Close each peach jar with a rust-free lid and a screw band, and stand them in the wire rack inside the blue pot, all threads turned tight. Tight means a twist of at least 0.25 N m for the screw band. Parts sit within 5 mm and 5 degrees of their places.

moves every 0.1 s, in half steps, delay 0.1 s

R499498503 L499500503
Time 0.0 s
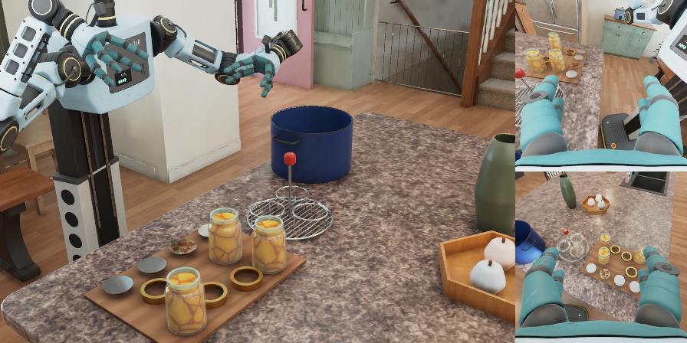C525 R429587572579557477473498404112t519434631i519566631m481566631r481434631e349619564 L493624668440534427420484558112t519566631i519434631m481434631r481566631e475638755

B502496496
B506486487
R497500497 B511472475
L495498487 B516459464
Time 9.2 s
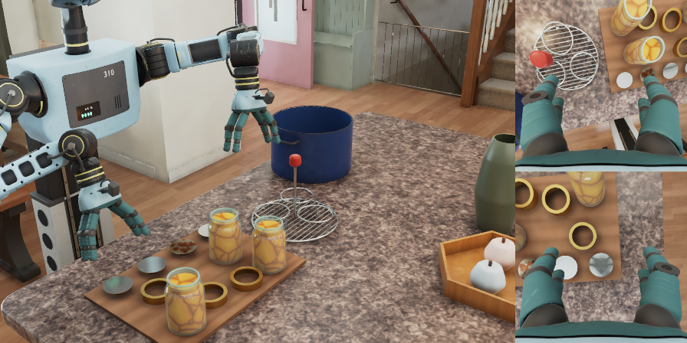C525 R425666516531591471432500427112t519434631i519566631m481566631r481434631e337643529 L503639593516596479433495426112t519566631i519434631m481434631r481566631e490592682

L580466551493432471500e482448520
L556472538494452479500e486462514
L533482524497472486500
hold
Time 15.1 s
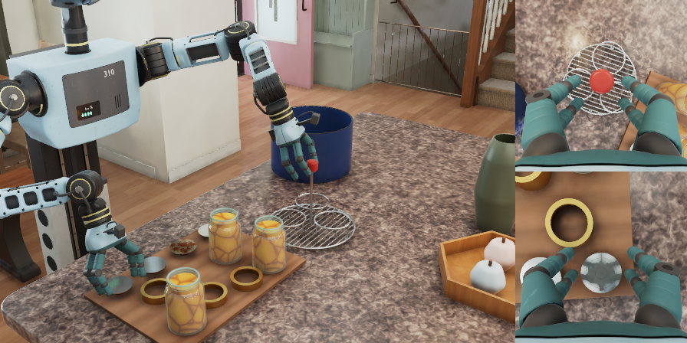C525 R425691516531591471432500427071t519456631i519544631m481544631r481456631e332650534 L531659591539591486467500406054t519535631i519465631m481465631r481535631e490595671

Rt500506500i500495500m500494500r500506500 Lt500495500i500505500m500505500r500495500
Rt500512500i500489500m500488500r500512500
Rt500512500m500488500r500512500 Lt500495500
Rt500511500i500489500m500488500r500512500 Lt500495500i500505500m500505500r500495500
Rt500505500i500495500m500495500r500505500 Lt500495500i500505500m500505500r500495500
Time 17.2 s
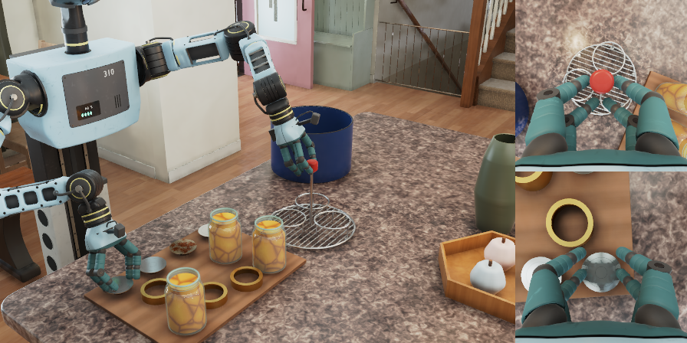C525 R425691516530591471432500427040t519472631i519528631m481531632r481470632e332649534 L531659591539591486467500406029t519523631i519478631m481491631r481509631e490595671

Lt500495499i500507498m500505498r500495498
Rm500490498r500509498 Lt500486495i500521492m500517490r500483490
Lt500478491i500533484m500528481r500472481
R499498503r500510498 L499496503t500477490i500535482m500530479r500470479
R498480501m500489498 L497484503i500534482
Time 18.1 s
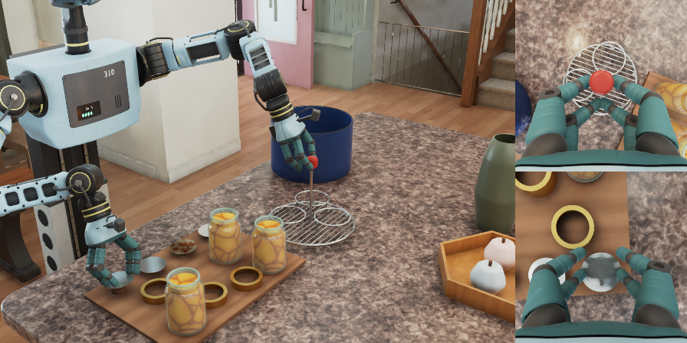C525 R427684515531591471432500427040t519472631i519528631m481531631r481469631e336648532 L531653591539591486467500406023t519520630i519481631m481495630r481505630e490592673

R571400462r500513497e599478474 L501394542
R578402457498496501500m500486497 L502386555
R579406454r500514497 L502380561
R582422447498496501500m500485496 L504380565
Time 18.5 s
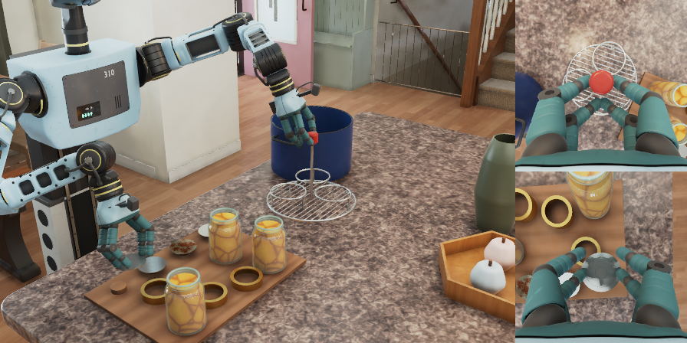C525 R439668509530591472433500426040t519472631i519528631m481531631r481469631e353644528 L532637597539591486467500406023t519520630i519481631m481495630r481505630e488587680

R585442441499496498500r500515497 L502380566e484466543
R576466443m500484496 L504390576e484472547
R558484452r500516497 L504404588e484480558
R535494469497498499500m500483496 L505434607e486500574
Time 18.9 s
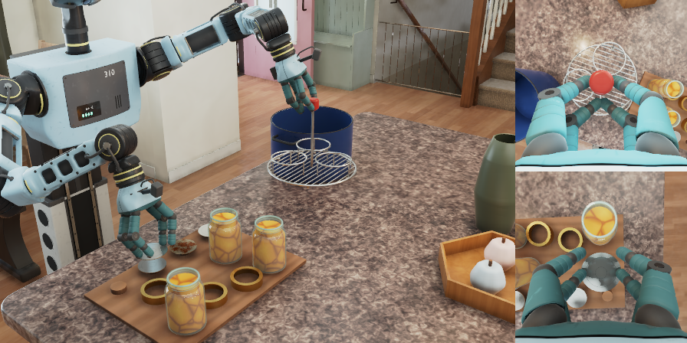C525 R451659500530591473434500425040t519472631i519528631m481531631r481469631e365640528 L533620607539591486467500406023t519520630i519481631m481495630r481505630e486583686

R514498486r500517496 L506460622500502500500e485518587
Rm500482496 L506482631e483532595
Rr500518496 L507494635
L507498635503502501500
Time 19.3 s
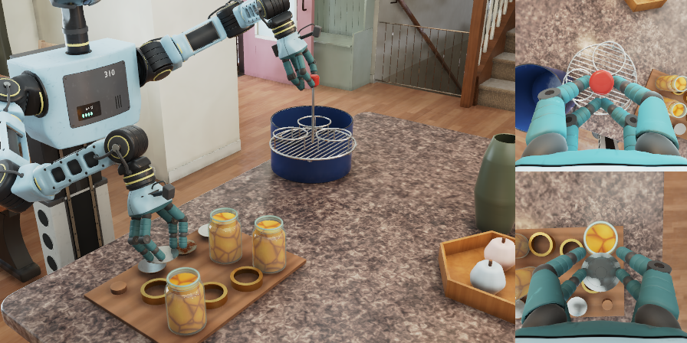C525 R456658497531591473435499424040t519472631i519528631m481530631r481469631e370637528 L534612628539591485466499406023t519520630i519481631m481495630r481505630e483587705

Rm500481495r500519495 L509500634
L508500632
Rm500480495r500520495 L506500633502502499500
L507500635
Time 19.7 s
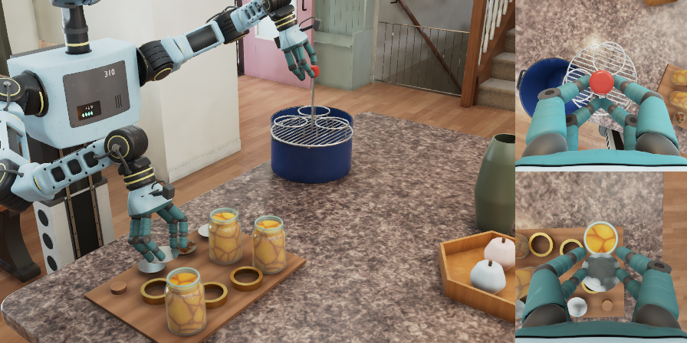C525 R456658497531591472435499424040t519472631i519528631m481530631r481469631e369637528 L536612649539591485465499406023t519520630i519481631m481495630r481505630e478596718

Rm500479495r500521495 L507500635
L508500630
Rr500522494 L507500624
Rm500478494 L505500612502500499500
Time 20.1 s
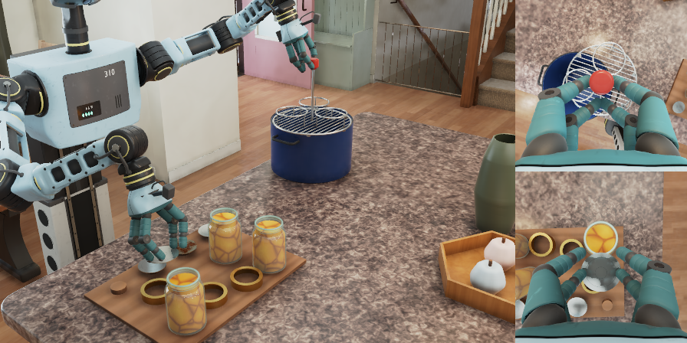C525 R456658497531591472435499424040t519472631i519528631m481530631r481469631e369637528 L538612671539591485464499407023t519520630i519481631m481495630r481505630e472605727

Rr500523494 L503498597
Rm500477494 L502498577502502499500
L500498556
Rr500524493 L500498532
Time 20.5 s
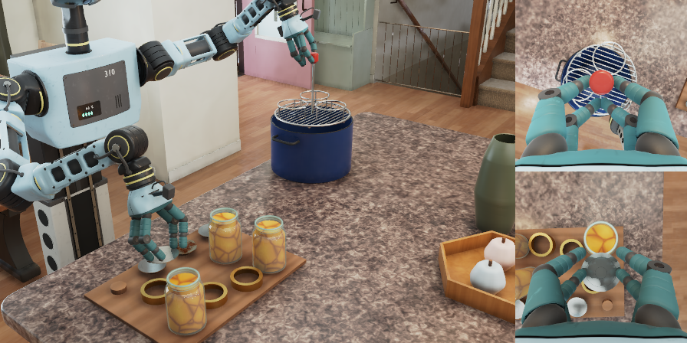C525 R456658497531591472435499424040t519472631i519528631m481530631r481469631e369637528 L539613686539591485464500407023t519520630i519481631m481495630r481505630e469610730

Rm500476493r500525493
hold
Rm500475493
Rr500526492
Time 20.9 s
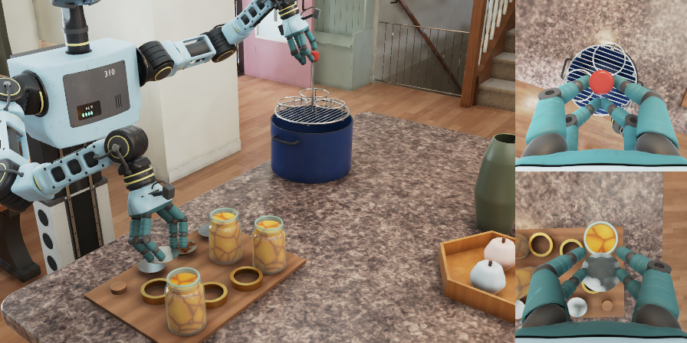C525 R456658497531591472435499424040t519472631i519528631m481530631r481469631e369637528 L539613689539591485463500407023t519520630i519481631m481495630r481505630e468611731

Rm500474492
Rr500527492
hold
Rm500473492r500528491
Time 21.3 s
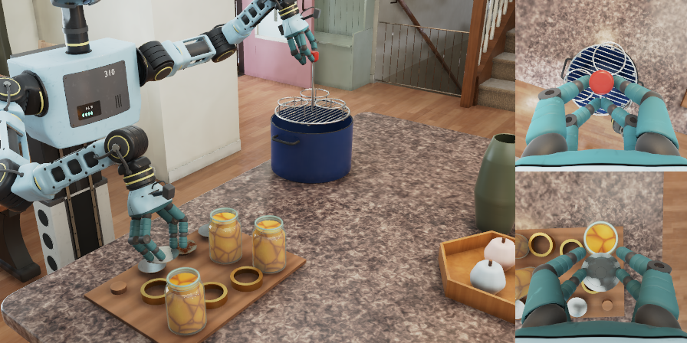C525 R456658497531591472435499424040t519472631i519528631m481530631r481469631e369637528 L539613689539591485464500407023t519520630i519481631m481495630r481505630e468611731

hold
Rm500472492r500529491
hold
Rm500471491
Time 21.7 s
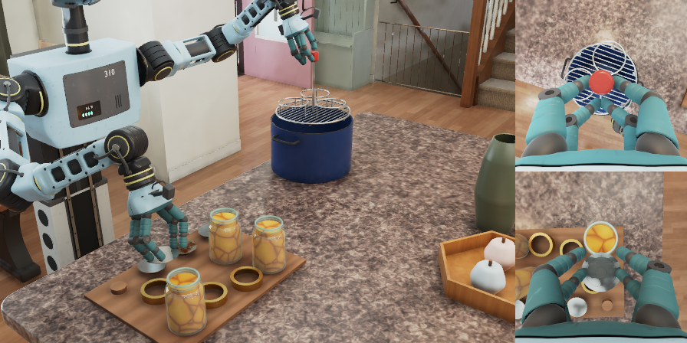C525 R456658497531591472435499424040t519472631i519528631m481531631r481469631e369637528 L539613689539591485464500407023t519520630i519481631m481495630r481505630e468611731

Rr500530490 L494496500
R495500498 L493494498
Rm500470490 L490494497
Rr500531489
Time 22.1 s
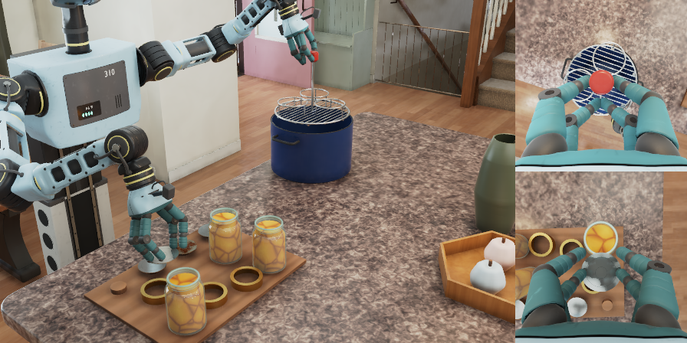C525 R456659497531591472435499424040t519472631i519528631m481531632r481470631e369637528 L539613689539591485464500407023t519520630i519481631m481495630r481505630e468611731

Rm500469489
L496496500
Rm500468489r500532489
hold
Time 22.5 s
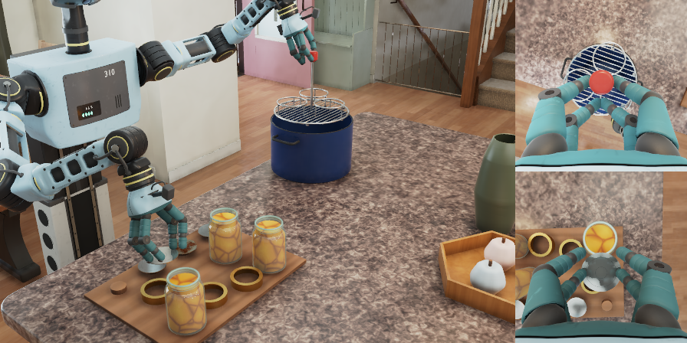C525 R456659496531591472435499424040t519472631i519528631m481531632r481470631e369637528 L539613689539591485464500407023t519520630i519481631m481495630r481505630e468611731

R499498496r500533488
R510498487m500467488
R522500479
R533500470r500534487
